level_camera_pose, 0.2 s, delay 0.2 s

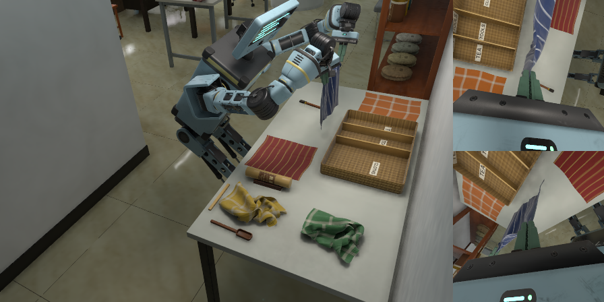R 361 713 1400, 20 91 37, -89 33 -32, 2. L 476 714 1608, -19 91 -38, -88 1 47, 2. Base. Camera 1825, -4 60 80, 100 7 0
R590678600520591537411533468002 L619678652481591462412501547002 B500500500

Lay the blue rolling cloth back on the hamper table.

R590678600520591537411533468001 L619678652481591462412501547000 B475534500
